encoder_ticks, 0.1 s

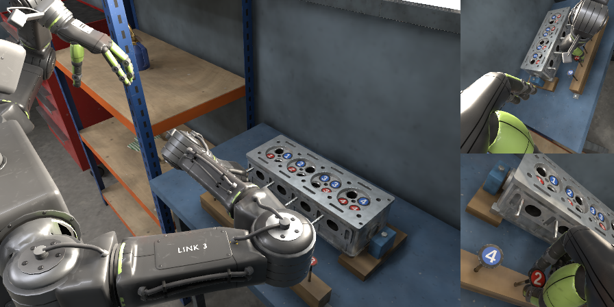R joints 86 31 -87 123 51 -98 96, 439 -72 100, -1 -1 -100, 99 -14 -1, 3, tips 15 31 125, 17 54 126, 6 44 71, -10 40 63, -21 39 57. L joints 104 57 -39 124 113 -104 38, 294 190 372, -1 -1 -100, -77 63 0, 96, tips 15 12 123, 21 -106 124, 4 -106 125, -13 -107 122, -28 -104 102. Torso joints 347. Base. Camera 75 -607 718, 46 66 -60, 79 -61 -6
3024,2400,1057,3446,2626,931,3143,3,15,31,125,17,54,126,6,44,71,-10,40,63,-21,39,57,3227,2696,1603,3458,3337,863,2484,96,15,12,123,21,-106,124,4,-106,125,-13,-107,122,-28,-104,102,347,0,0,2048

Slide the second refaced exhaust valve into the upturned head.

3024,2399,1057,3448,2626,931,3143,0,16,39,123,18,48,123,6,44,68,-10,40,60,-20,39,54,3227,2696,1603,3458,3336,863,2483,96,15,12,123,21,-106,124,4,-106,125,-13,-107,122,-28,-104,102,347,0,0,2048
